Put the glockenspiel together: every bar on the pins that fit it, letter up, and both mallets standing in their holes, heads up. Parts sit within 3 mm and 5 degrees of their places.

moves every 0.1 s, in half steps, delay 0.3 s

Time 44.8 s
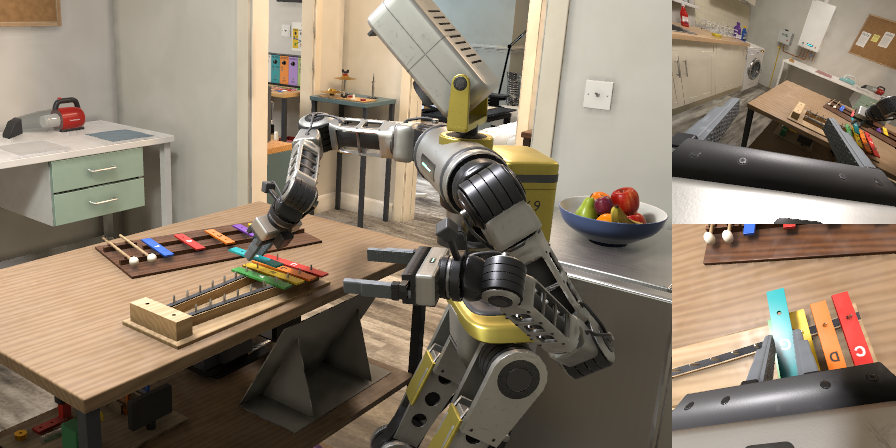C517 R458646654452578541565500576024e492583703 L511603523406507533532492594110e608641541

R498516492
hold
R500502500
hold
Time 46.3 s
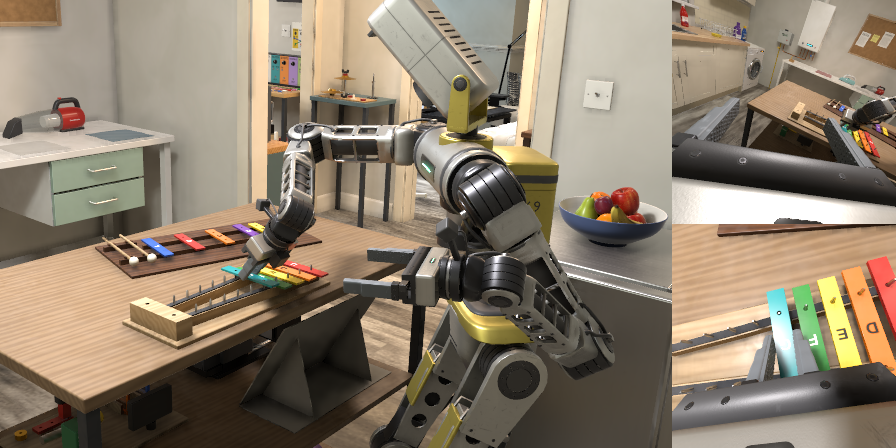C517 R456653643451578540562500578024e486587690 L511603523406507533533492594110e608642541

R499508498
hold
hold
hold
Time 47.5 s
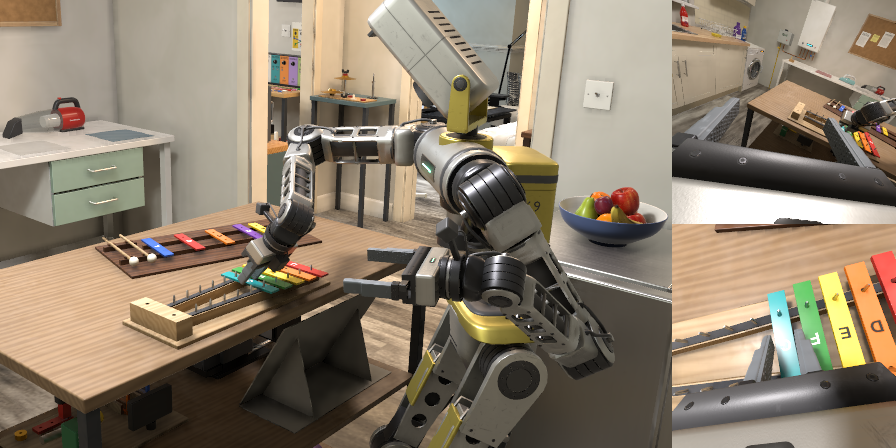C517 R456654643451578539562500578028e486589690 L511603523406507533533492594110e608642541

R487490616500510500500
R487500625501510502500
R487504625503510501500
R489506624502508499500
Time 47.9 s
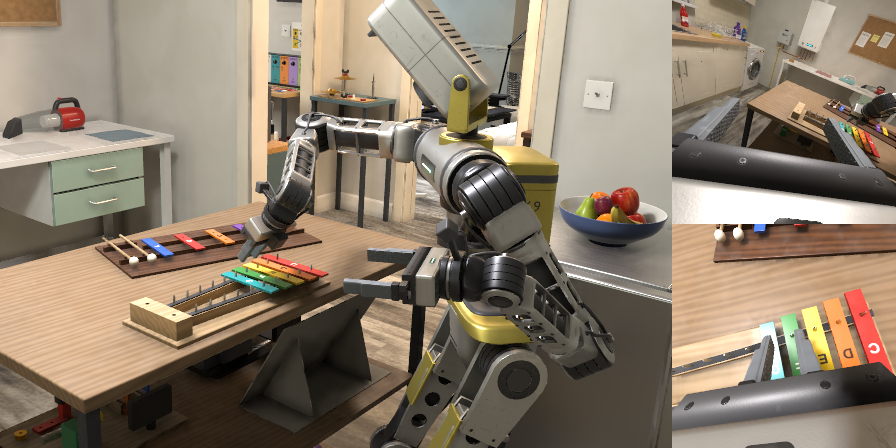C517 R455645656452578541565500576028e490582699 L511603523406507533533492594110e608642541

R487506625500510500500e570494571
R487504625501510502500e570494562
R486504623503510501500e570498556
R488506622503510501500e565502545
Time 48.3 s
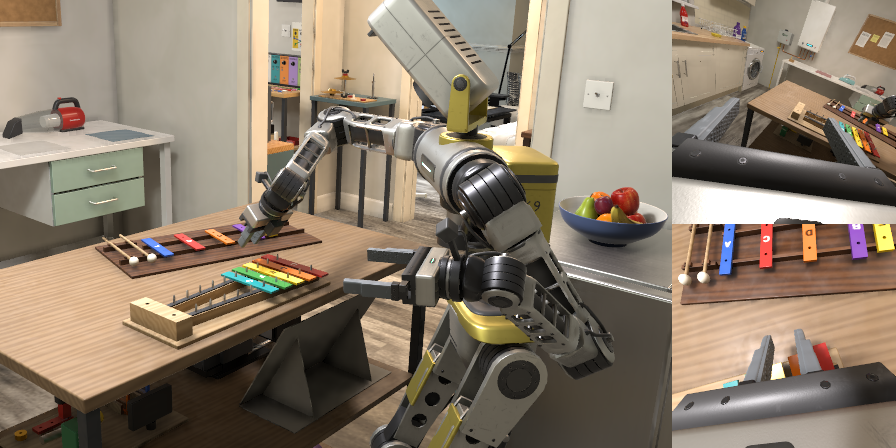C517 R452646683455577545570500571028e503581719 L511603523406507533533492594110e608642541

R486506623501510502500e561502538
R487504625501510502500e556502531
R489504624500510500500
R488504622500510500500
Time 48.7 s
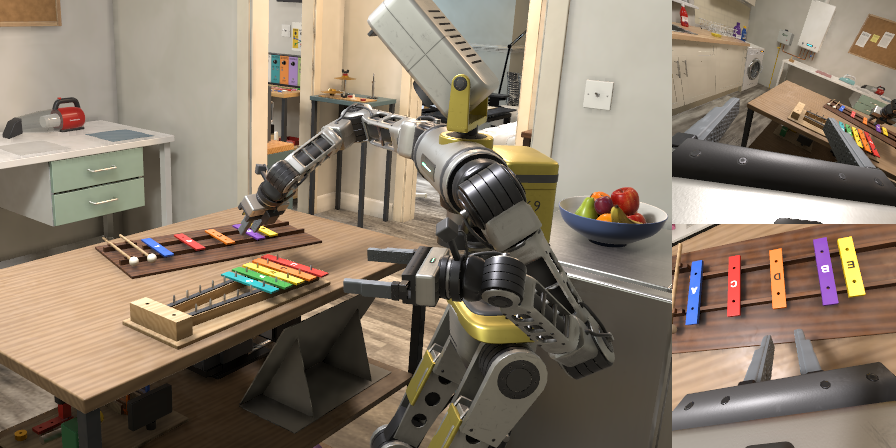C517 R449647710458576549575500566028e518581731 L511603523406507533533492594110e608641541

R488504609501508502500
R491502586503506501500
R496502553
R498500521
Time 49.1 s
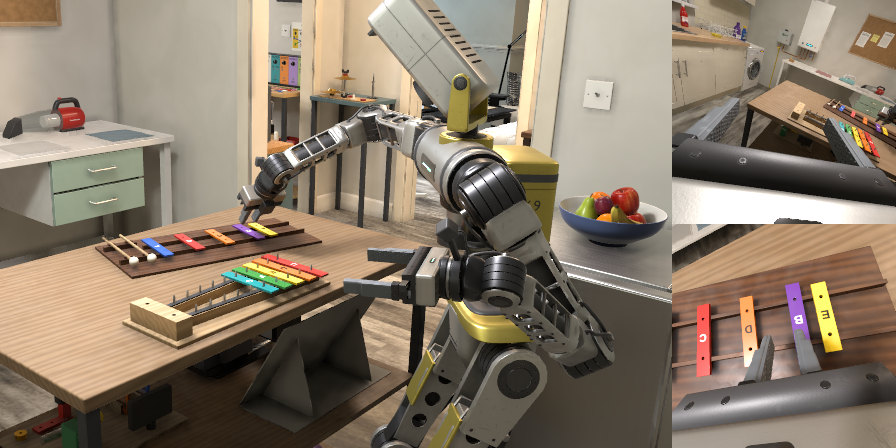C517 R446648736461576552580500560028e528581736 L511603523406507533533492594110e608641541

hold
R499500498
hold
R500506500500502500506
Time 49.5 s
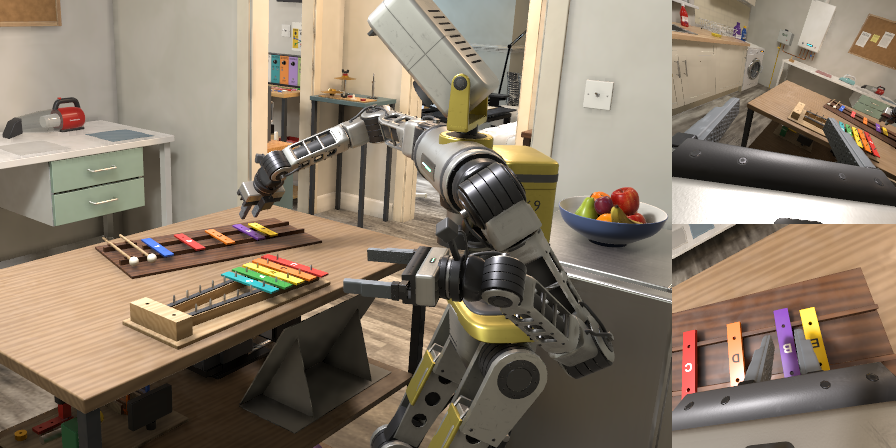C517 R445649746462576553581499559028e531582737 L511603523406507533533492594110e608641541

R500516500
R500532500500500500500
R500548500
R499548498
R499532498
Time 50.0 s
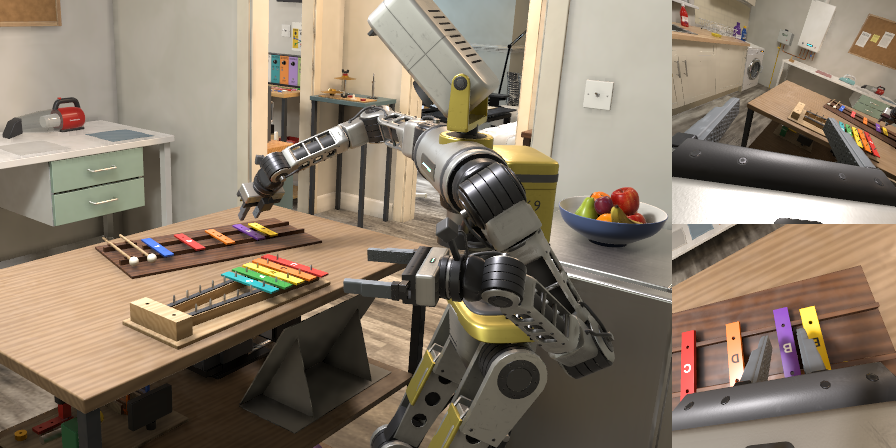C517 R445650746463576553582500558034e530582737 L511603523406507533533492594110e608641541

R500514500
hold
R500500500
hold
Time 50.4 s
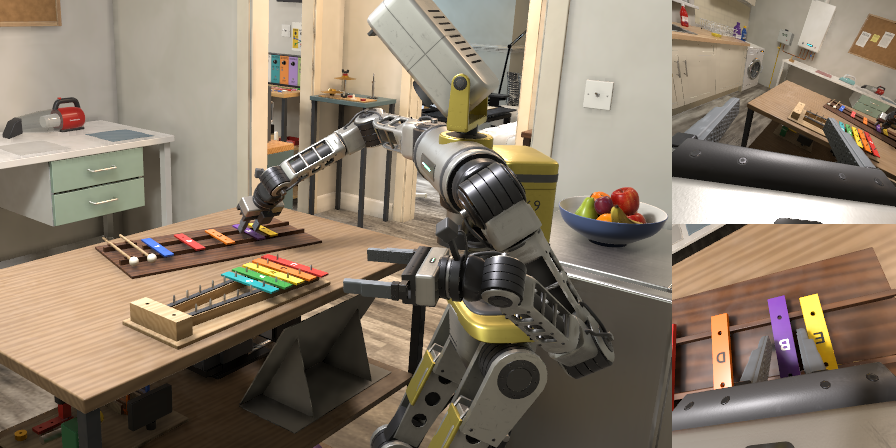C517 R445659746462576553581499558034e527584736 L511603523406507533533492594110e608641541

hold
R500500500500500500480
hold
R500500500
hold
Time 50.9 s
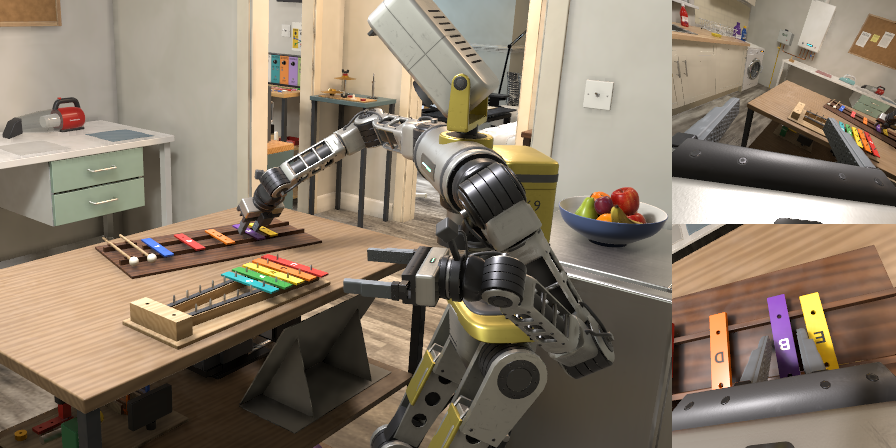C517 R445659746462576553581500558032e527584736 L511603523406507533533492594110e608641541

R500492500
R500480500
R499460494
R499440483500498500500
R501438453500496500500e505482502 Le500502500
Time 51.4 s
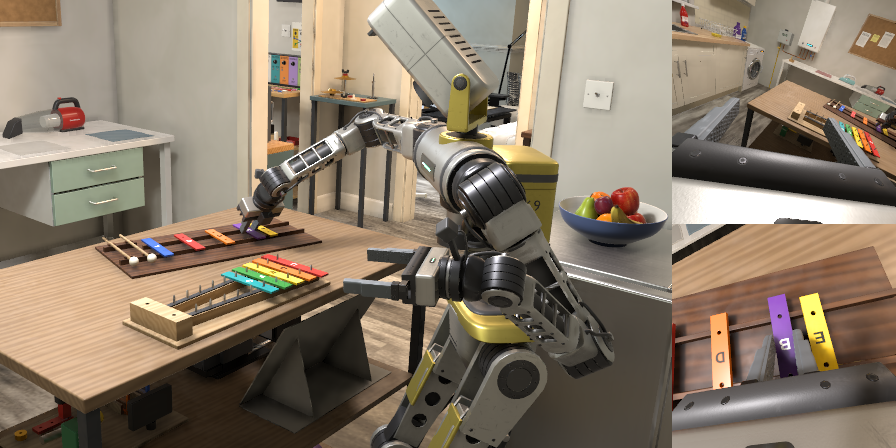C517 R445658746462576553581499558024e527584736 L511603523406507533533492594110e608641541

R500456414500494500500e484484494
R498476386500492500500e464490484
R499492377500492500500e449494475
R498500376500492500500
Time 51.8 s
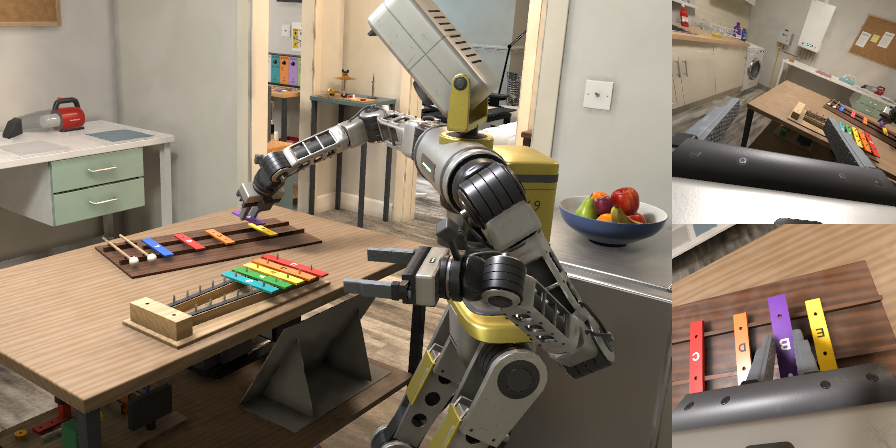C517 R445647739461576552580500560024e530582737 L511603523406507533533492594110e608641541

R498502376500492500500
R500502375500492500500
R501502377500492500500e428500445
R500502375499492498500e427500437
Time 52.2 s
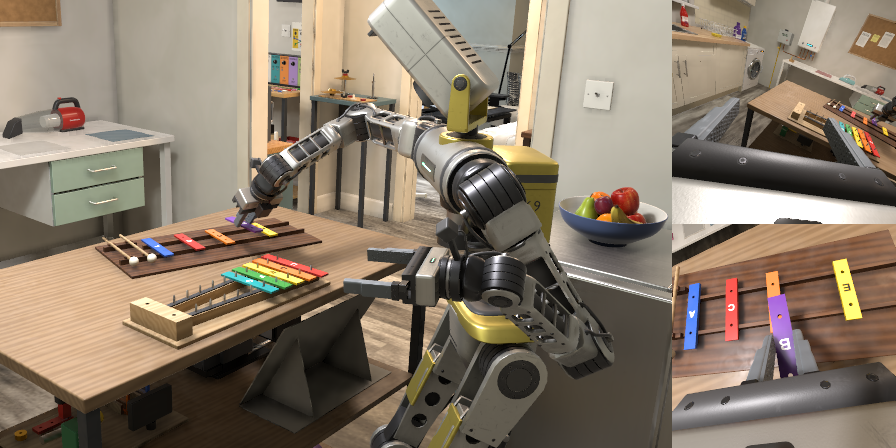C517 R445645712458576550576500565024e520580732 L511603523406507533533492594110e608642541

R500502375499492498500e431500431
R499502377500492500500e432504423
R499500377500490500500e437506416
R498502376500490500500e444506411
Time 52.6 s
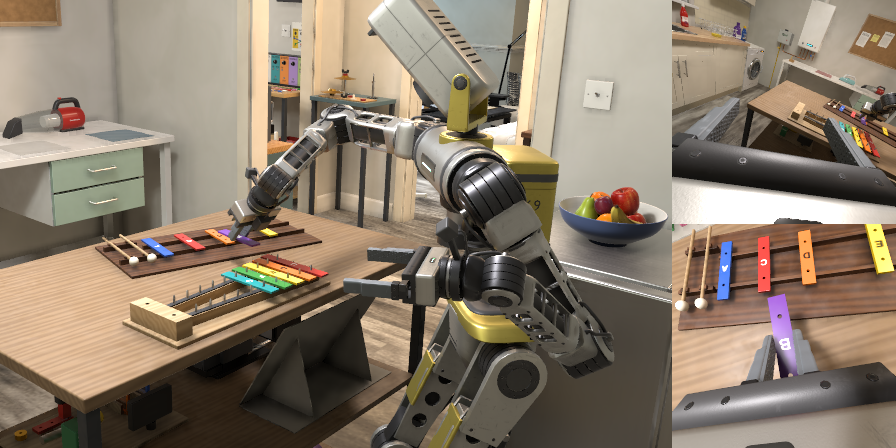C517 R445645685455576548572499569024e505580721 L511603523406507533533492594110e608641541

R501502377500492500500e450508406
R500502375498492501500
R500502375498490501500
R500506390500492500500
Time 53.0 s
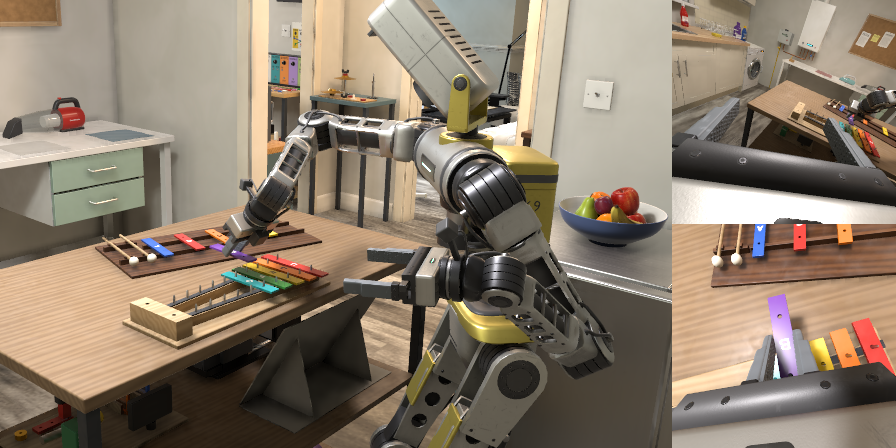C517 R445646659452576545568499574024e491581703 L511603523406507533532492594110e608642541

R500512414500494500500
R499518445
R499520474
R498514492500498500500
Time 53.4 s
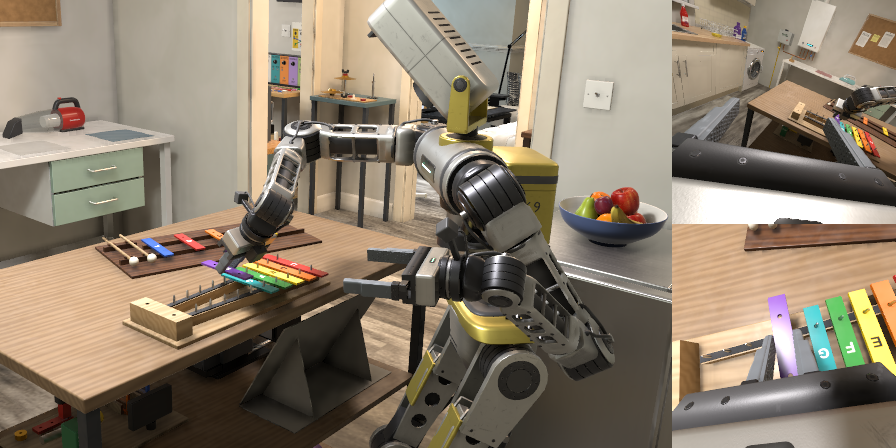C517 R445647634450576542563499577024e484585681 L511603523406507533532492594110e608642541

hold
R500502500
hold
hold
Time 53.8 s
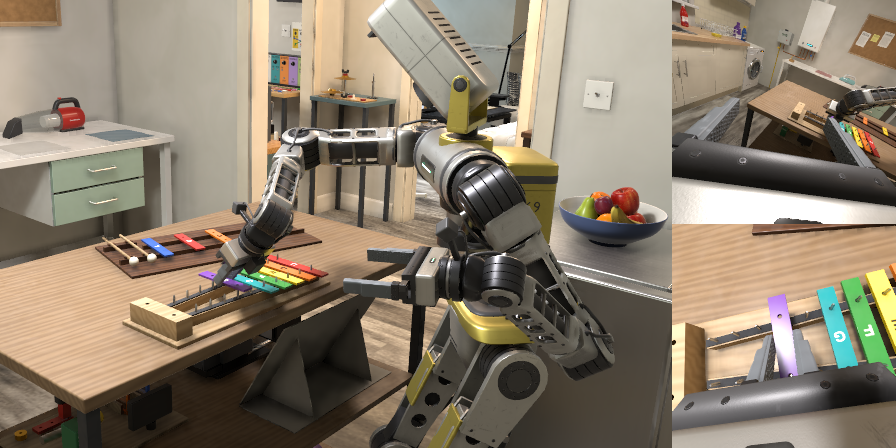C517 R445650629449576541562499578024e483587674 L511603523406507533533492594110e608642541

hold
R501502502
R501506502
R502510499
R500510500
R500510500
R500512500
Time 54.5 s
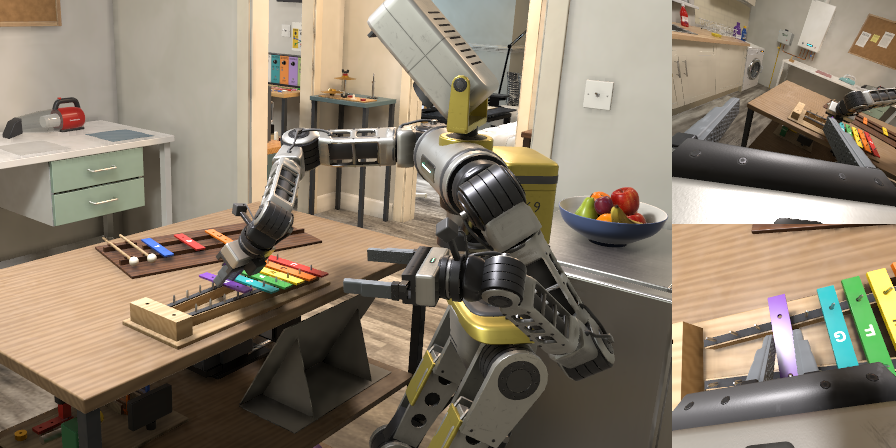C517 R445651629449576541562499578024e483588674 L511603523406507533533492594110e608642541

R500512500
R500510500
R500510500
R500510500
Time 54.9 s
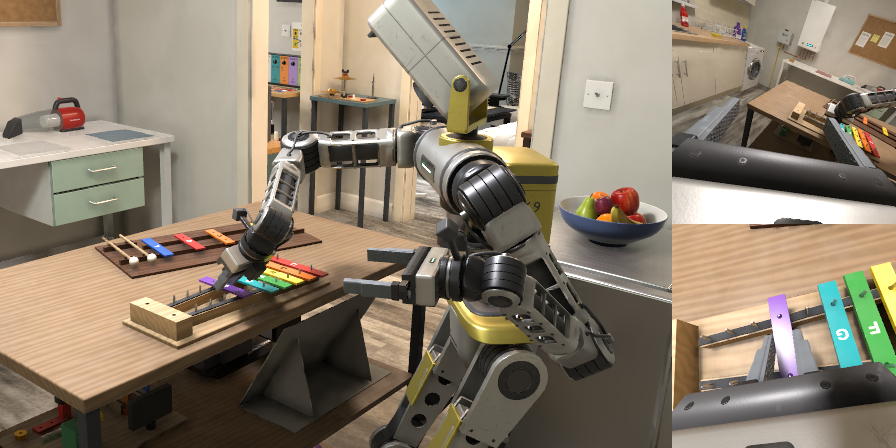C517 R445654629449576541562499578024e483589674 L511603523406507533533492594110e608642541

hold
hold
hold
R500500500500502500510
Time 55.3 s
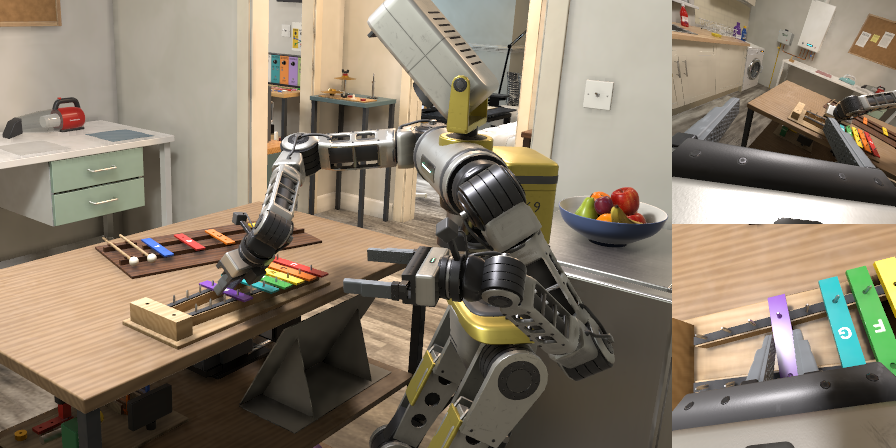C517 R445656629449576541562499578024e483590674 L511603523406507533533492594110e608642541

R500500500500502500504
R500494500
R500484500
R498468505
R495450513
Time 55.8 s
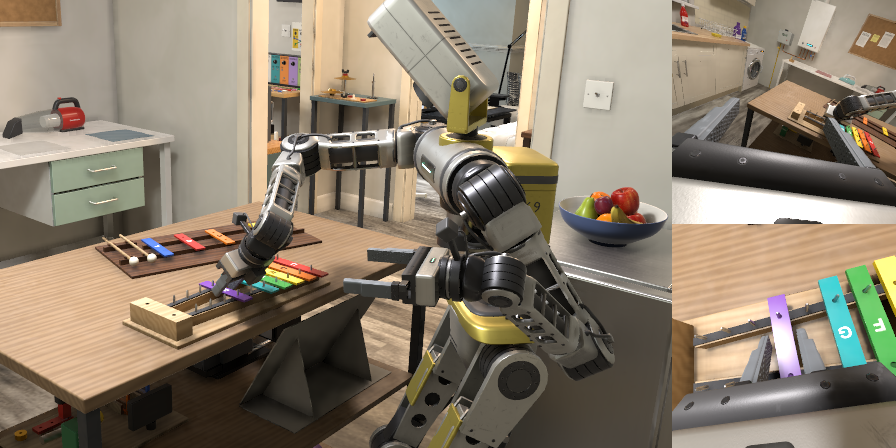C517 R445656629449576541563499578033e483591673 L511603523406507533533492594110e608642541

R484450538500502500500e502462539
R471468575500506500500e509468562
R461488602501510502500
R457500612501510502500
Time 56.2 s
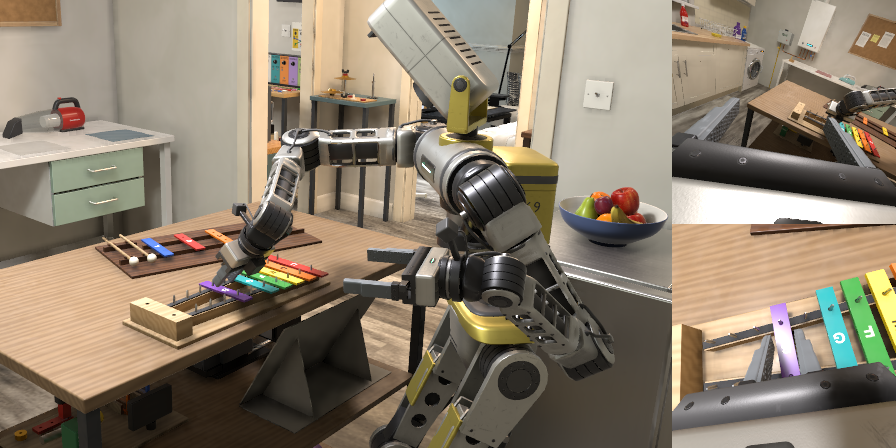C517 R444649630449576541563499578028e483587675 L511603523406507533533492594110e608642541

R456504610500510500500
R456504610500510500500
R458506610501510502500
R459506611503510501500e523492551
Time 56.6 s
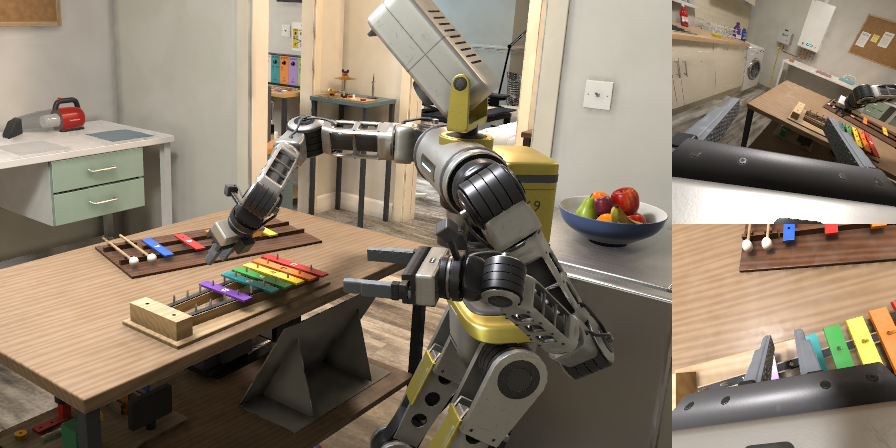C517 R437645649451575544567500574028e486583690 L511603523406507533533492594110e608642541

R458506610503508501500
R456504610501508502500
R459504611501510502500
R458504610501510502500
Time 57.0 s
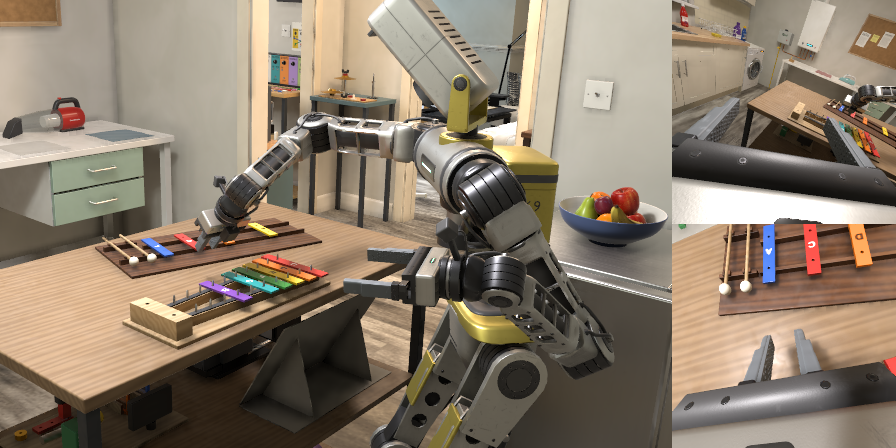C517 R428647673455575548572499569028e491582703 L511603523406507533533492594110e608642541

R457504608501510502500
R458506610501510502500
R464504598500508500500
R471502575500506500500
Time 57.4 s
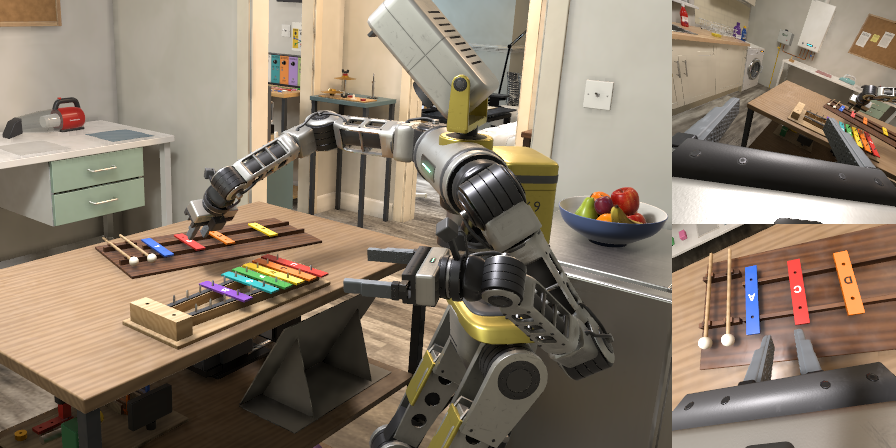C517 R418647697457574552577500564028e496583710 L511603523406507533533492594110e608642541

R481502544e497498495
R492502517
R497498503501500502500
hold
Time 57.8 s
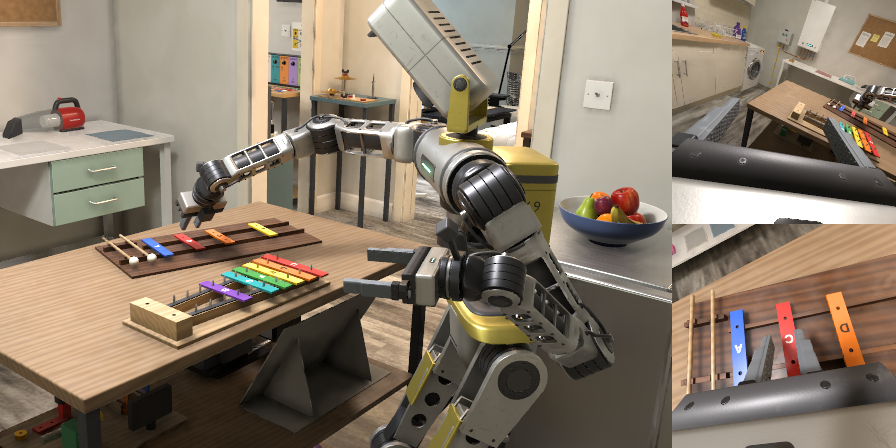C517 R410648718461574555581500559028e496585711 L511603523406507533533492594110e608642541

hold
R502512499500500500506
R502524499
R500542500
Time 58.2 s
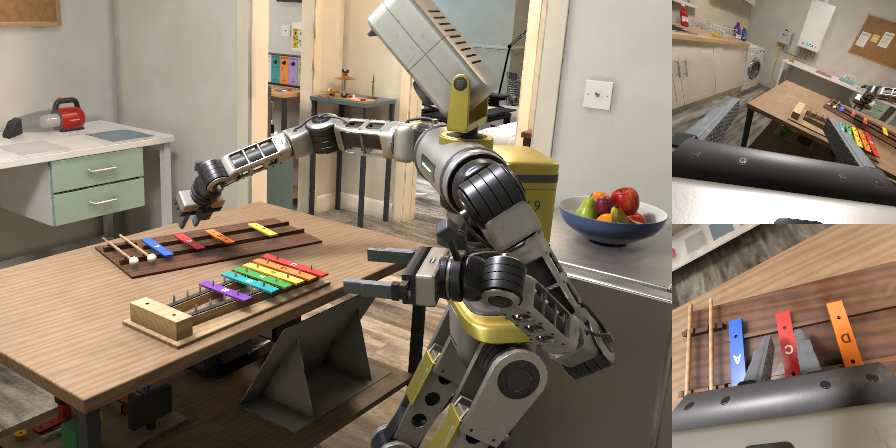C517 R409649720460574555581500558028e496585711 L511603523406507533533492594110e608642541

R498550501
R500540500
R499520498
R500506500
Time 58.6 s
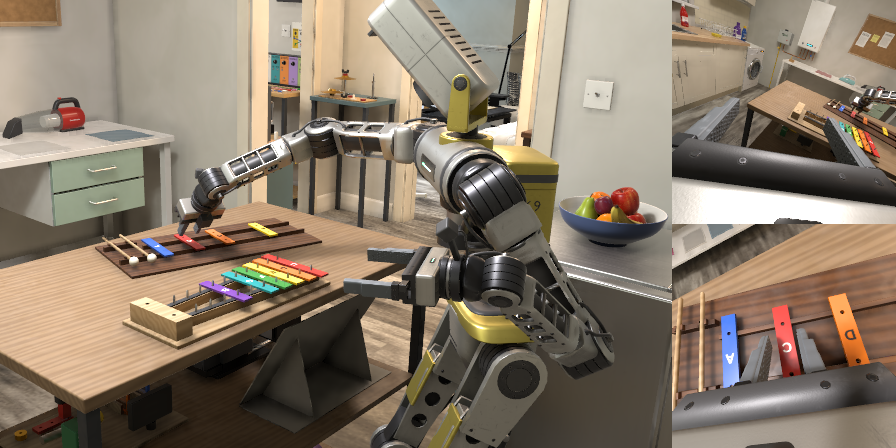C517 R410655720461574555581500558034e496587710 L511603523406507533533492594110e608642541

hold
hold
R502500499500500500480
hold
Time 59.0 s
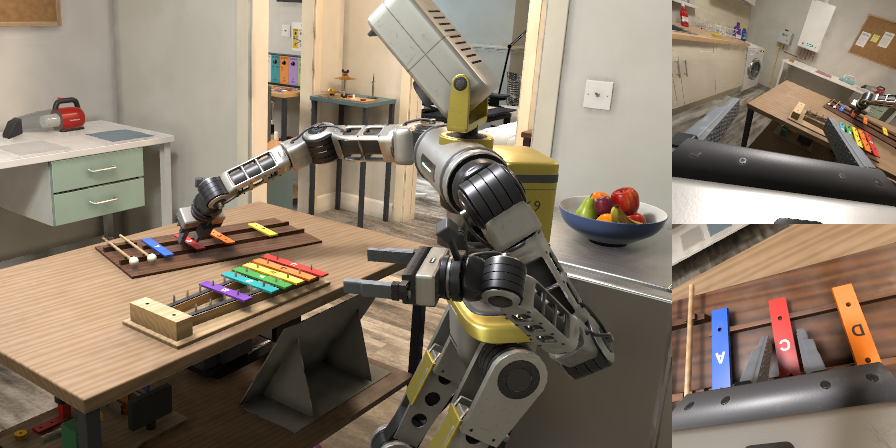C517 R409659720460574555581500558034e495590708 L511603523406507533533492594110e608642541

R500500500
hold
R500498500
R500488500
R499472498
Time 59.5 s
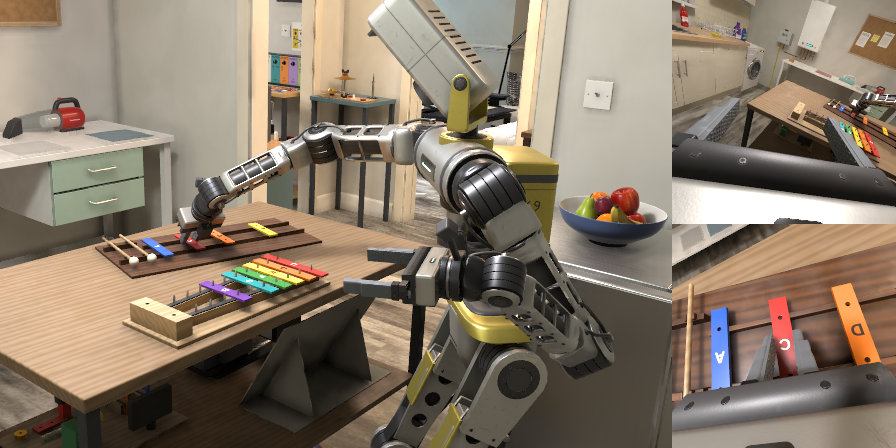C517 R410659720460574555581500558024e495590708 L511603523406507533533492594110e608642541

R504450489
R508434474500498500500
R517444437500494500500
R528466403500492500500
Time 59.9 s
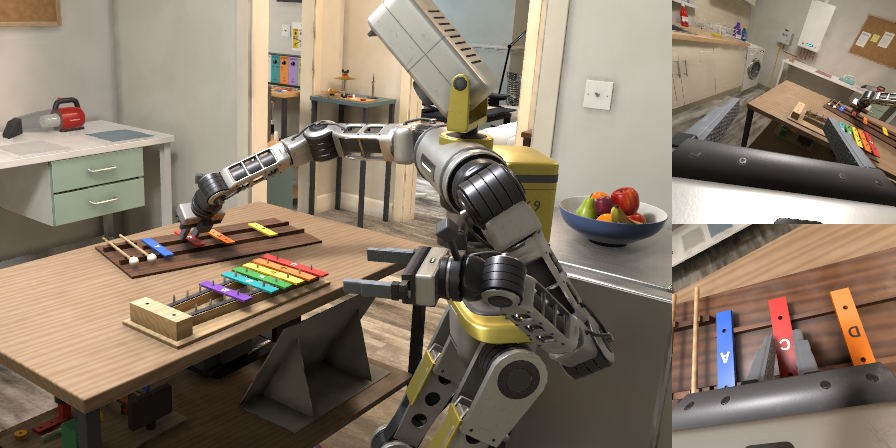C517 R410655720460574555581500558024e495589709 L511603523406507533533492594110e608642541

R533486386500492500500e486482484
R533496381500492500500
R535502380502492499500
R536502382500490500500
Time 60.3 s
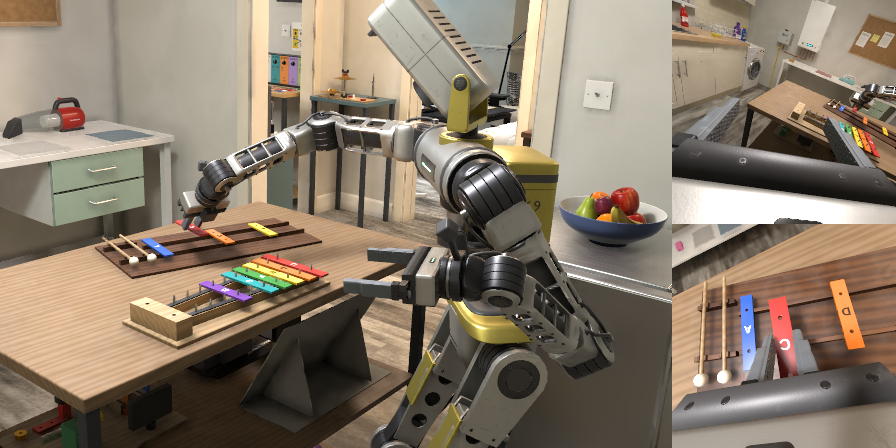C517 R414645704458573553578500562024e496583711 L511603523406507533533492594110e608642541

R534502383499490498500
R534502383499490498500
R535502380500490500500
R536502382500492500500e473500431
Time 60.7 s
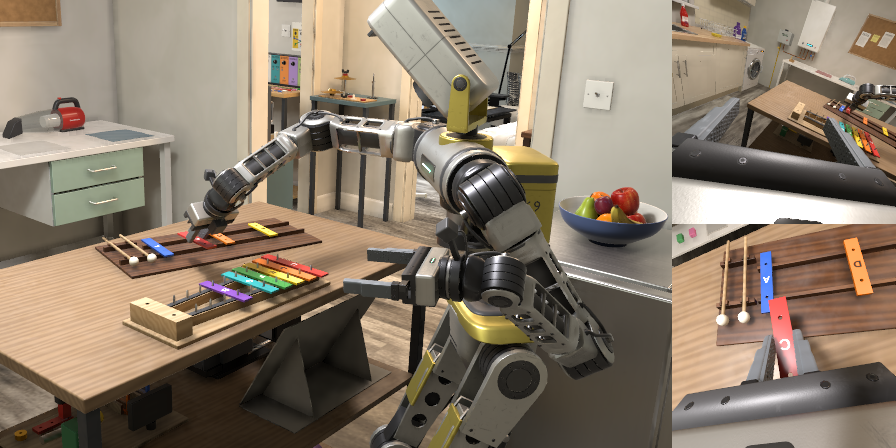C517 R422645679454573550574500567024e492582704 L511603523406507533533492594110e608642541

R534502383500492500500
R533500381500490500500
R536502382500490500500
R534504387500490500500
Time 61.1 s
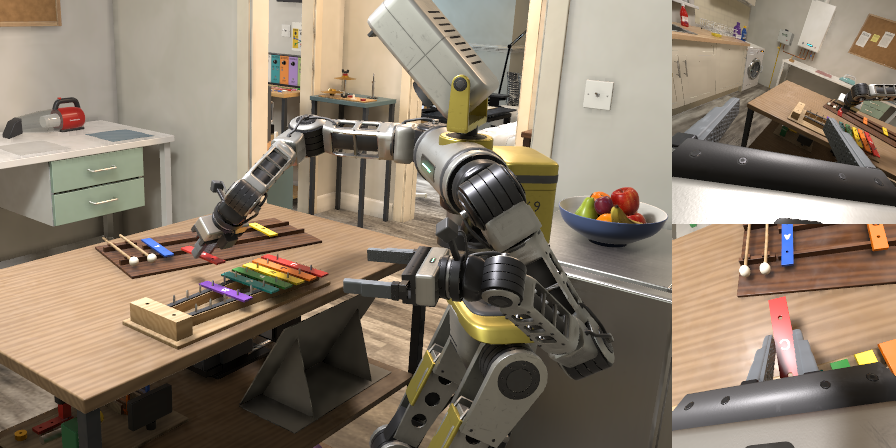C517 R429645653451573547569500572024e486583692 L511603523406507533533492594110e608642541

R527510406500492500500
R519516432500494500500
R511518462
R504518485
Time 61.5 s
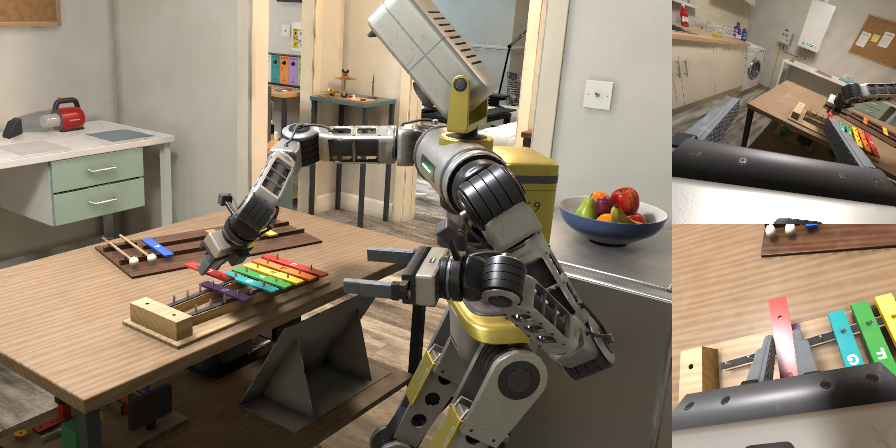C517 R437646629448573544564500577024e483585674 L511603523406507533533492594110e608642541

R501512497
hold
hold
hold
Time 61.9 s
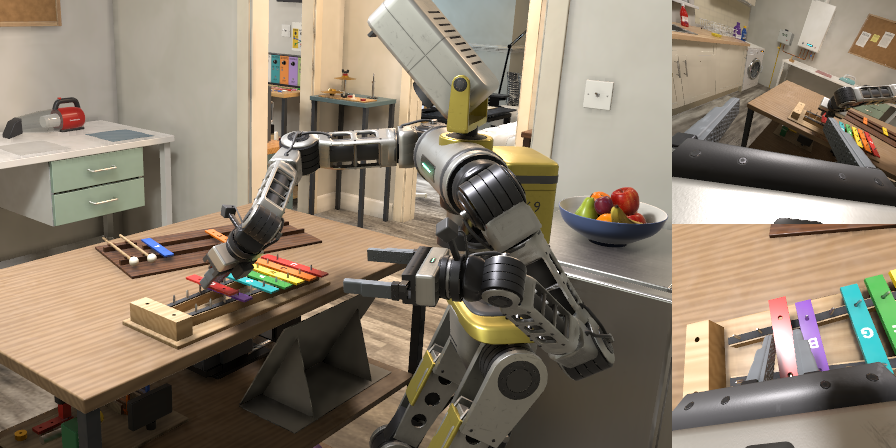C517 R439650622447573543563500578024e483588666 L511603523406507533533492594110e608642541

R500500500
R499502498
R501506497
R502510499
R500510500
R500512500
R500512500
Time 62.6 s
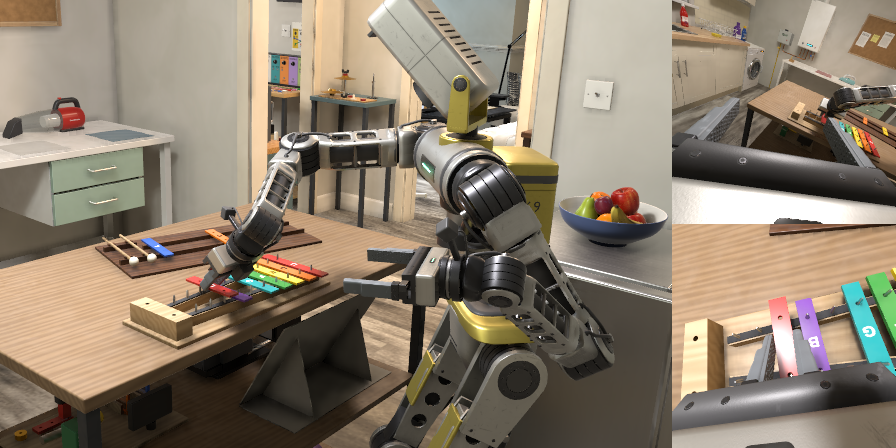C517 R439651621447573543562500578024e483589665 L511603523406507533533492594110e608642541

R500512500
R499512498
R499512498
R500508500
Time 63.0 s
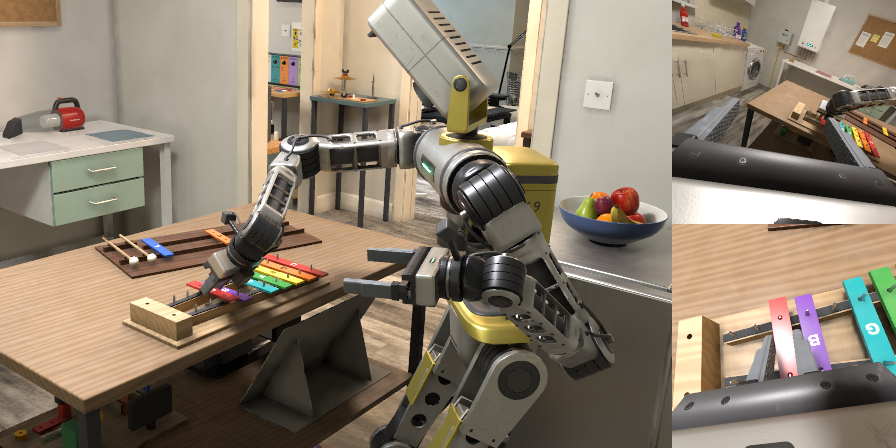C517 R439653621447573543562500578024e483590665 L511603523406507533533492594110e608642541

hold
hold
hold
R500500500500500500510
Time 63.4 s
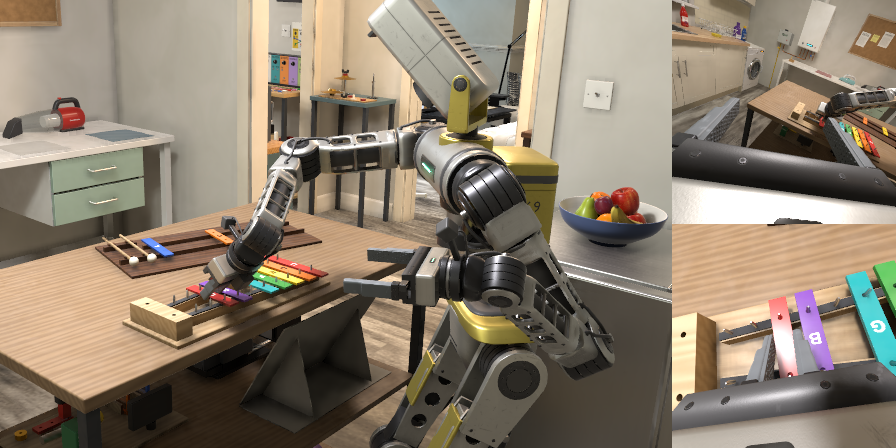C517 R439655621447573543562500578024e483591664 L511603523406507533533492594110e608642541

R500500500500500500504
R500494500
R501486502
R500468504
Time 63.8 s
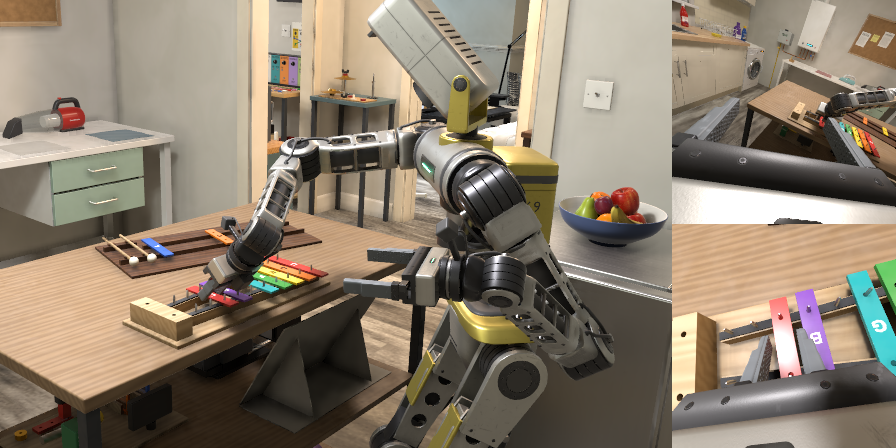C517 R439656621447573542562500578033e483591664 L511603523406507533533492594110e608642541

R498448514
R495448542500502500500
R492468583500506500500e502468576
R487490611499510498500e509478592 Le501496502
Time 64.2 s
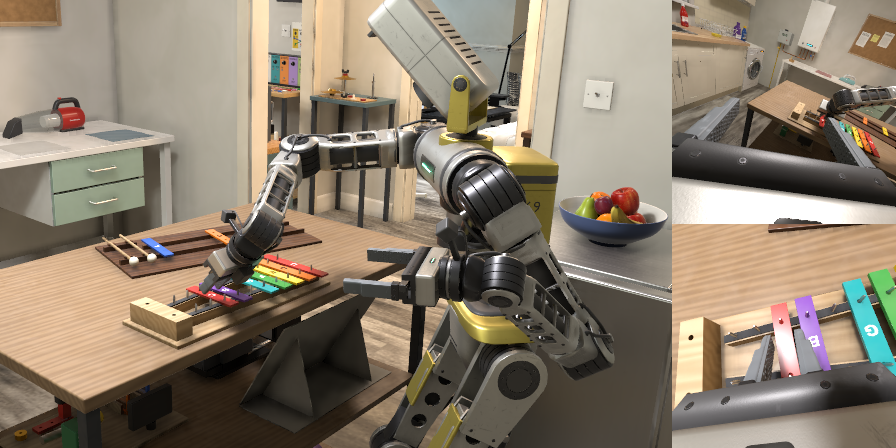C517 R439651622447573543562500578028e483590665 L511603523406507533533492594110e608642541

R487500620499510498500e516484598
R487504620500508500500
R489506620500508500500
R489504620500510500500
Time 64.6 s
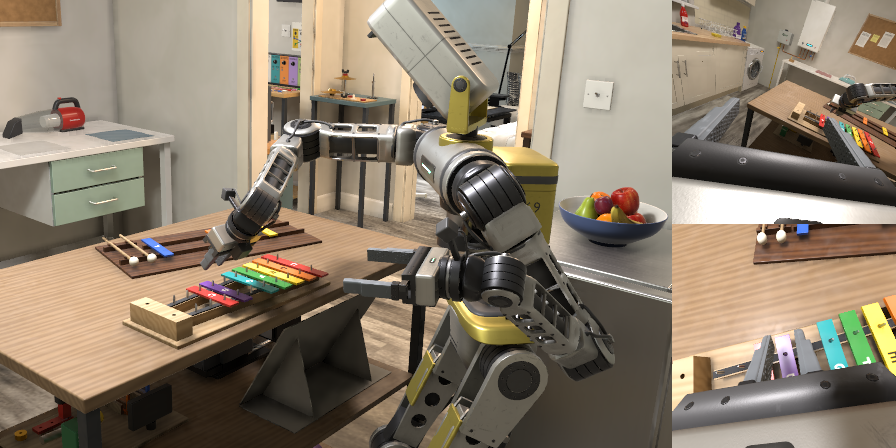C517 R437645640449574545566500575028e483583679 L511602523406507533533492594110e608642540

R487504620500510500500
R487504620500508500500
R488504618500508500500e543492566
R488506618500508500500e543492560
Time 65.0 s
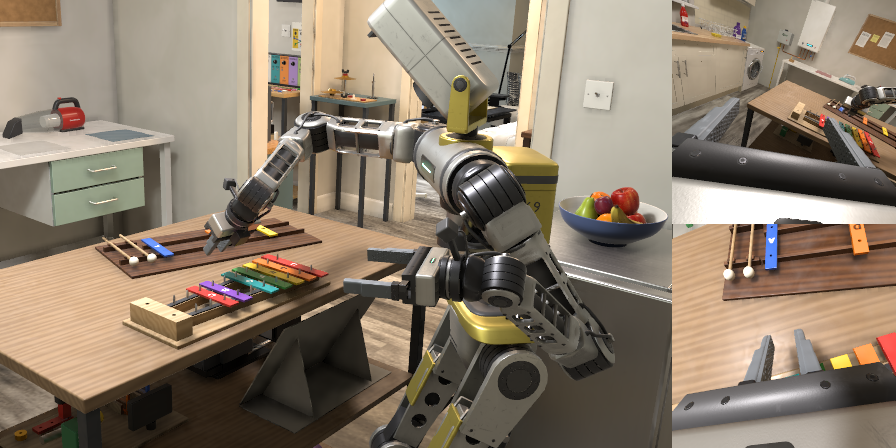C517 R434646666452574548571500571028e489582699 L511603523406507533533492594110e608642541

R487504620500508500500e545496554
R490506621502508499500
R489504620500508500500
R488504618500510500500
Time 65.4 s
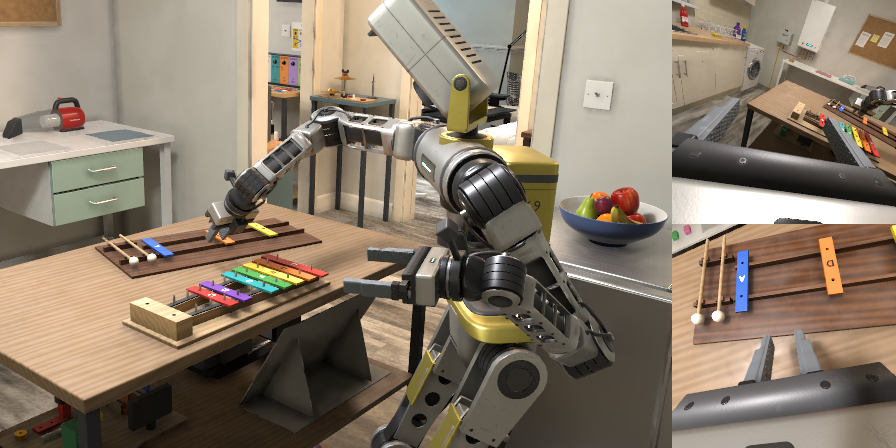C517 R431647692455574550575500566028e499581714 L511603523406507533533492594110e608641541

R488504618500510500500
R488504604500508500500e525500521
R492504583e517498514
R495500551501502502500
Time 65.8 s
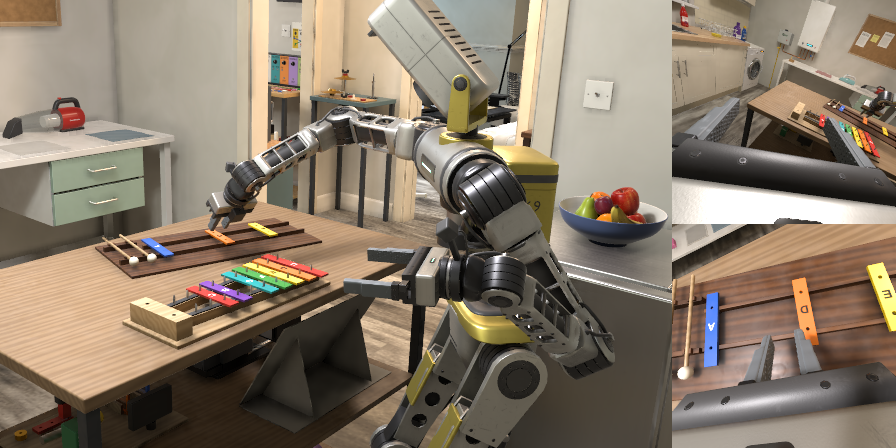C517 R429648718459574553579500561028e508582724 L511603523406507533533492594110e608642541

R498500521
hold
hold
hold
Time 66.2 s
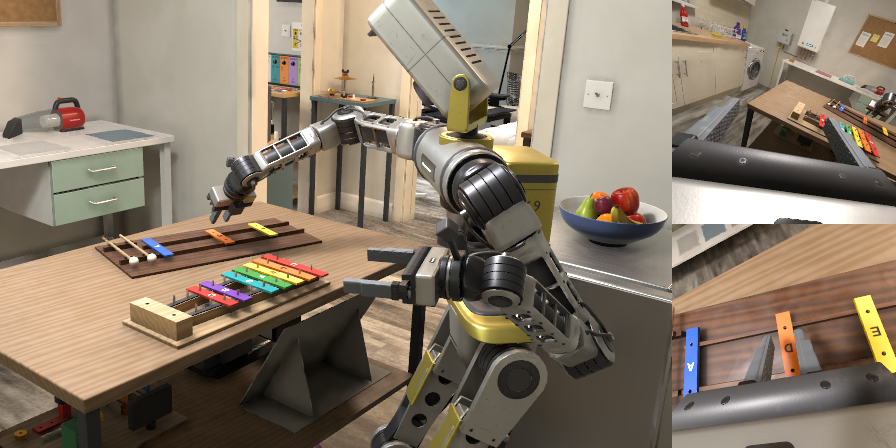C517 R427648733460574554581500559028e512582727 L511603523406507533533492594110e608641541

R500512500500500500506
R500526500
R499542498
R499550498
R499540498
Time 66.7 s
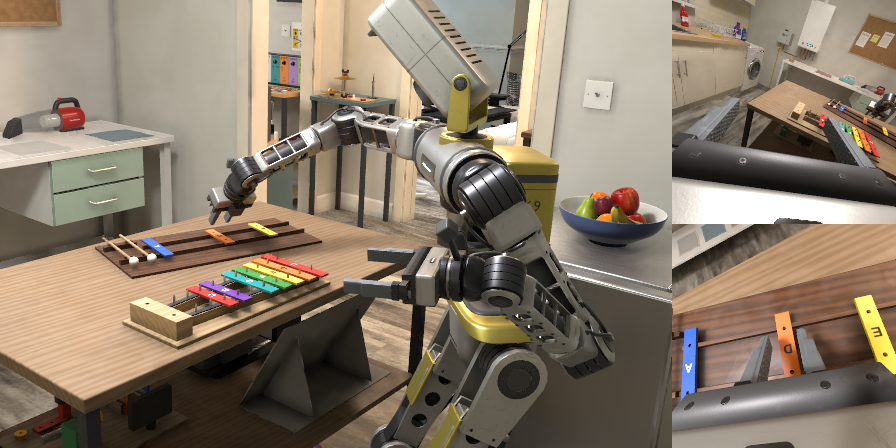C517 R427650733460574554581500559034e512582727 L511603523406507533533492594110e608641541

R501522502
hold
hold
hold
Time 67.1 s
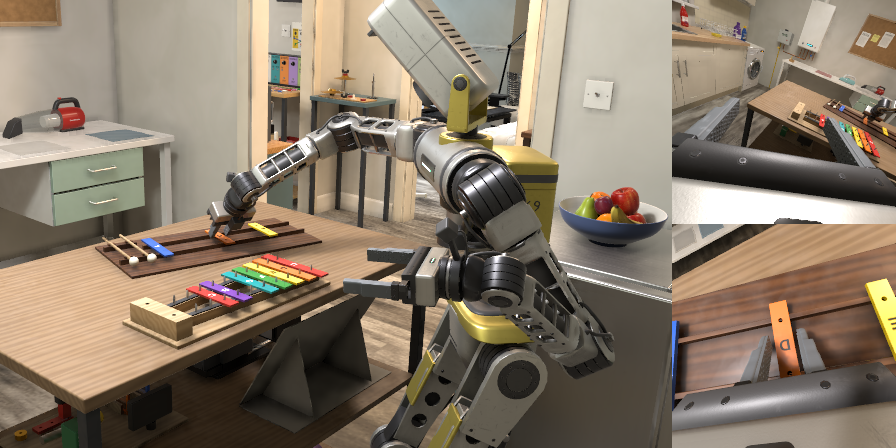C517 R427659733460574554581500559034e510586725 L511603523406507533533492594110e608641541

R500500500500500500480
hold
R500500500
hold
R499492498
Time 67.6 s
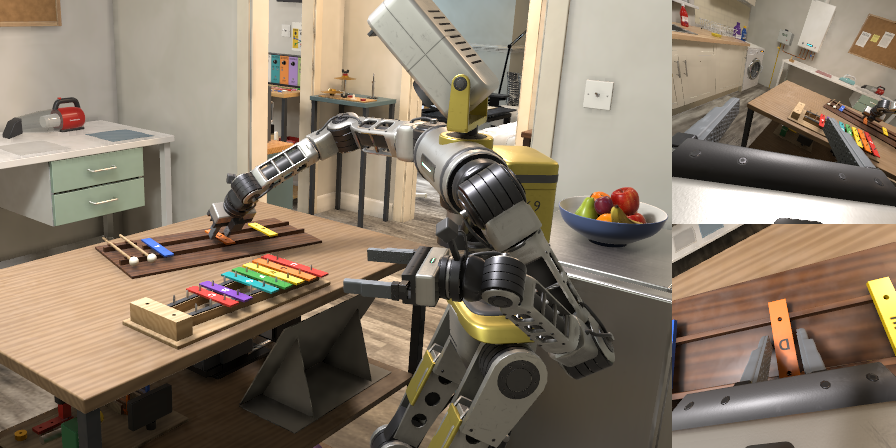C517 R427659733460574554581500559024e510586725 L511603523406507533533492594110e608641541

R499480498
R499460494
R501440482
R502438453500498500500e498474501
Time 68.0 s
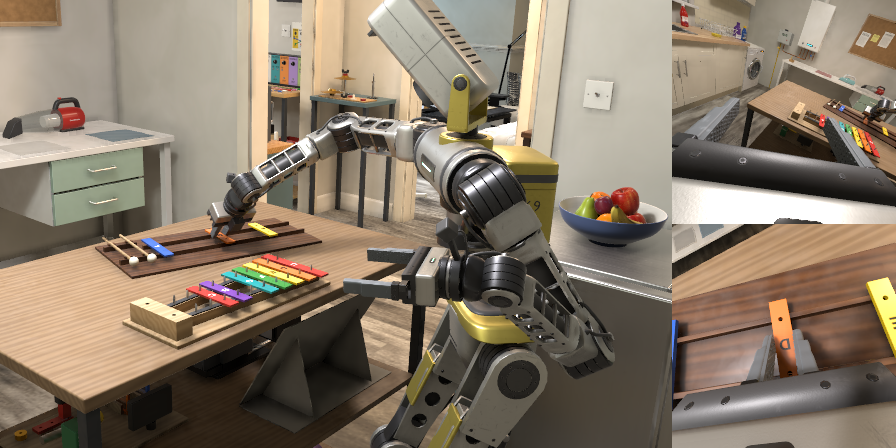C517 R427658733460574554581500559024e510586725 L511603523406507533533492594110e608641541

R504456412500494500500e484480490
R505478386502492499500e470488472
R505492377502492499500e459496464
R506498374500492500500e452498454
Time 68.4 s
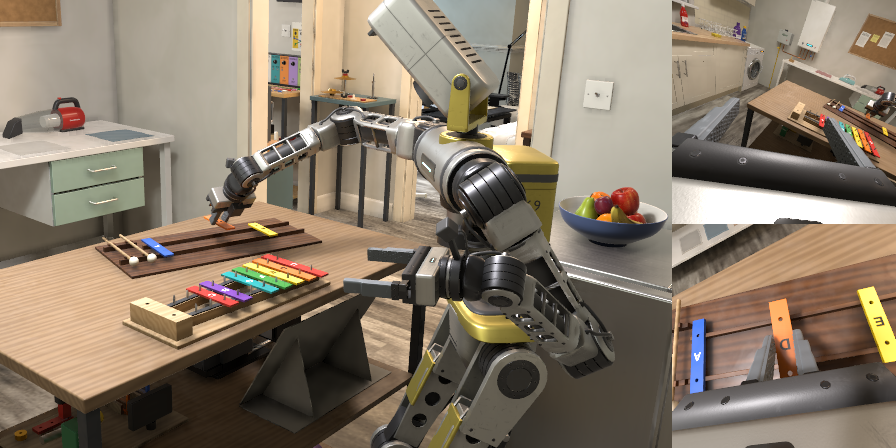C517 R428647725459574554580500560024e511582726 L511603523406507533533492594110e608641541

R506502374498492501500e452500449
R506502374500492500500e452500443
R506502374499492498500
R506502374499492498500
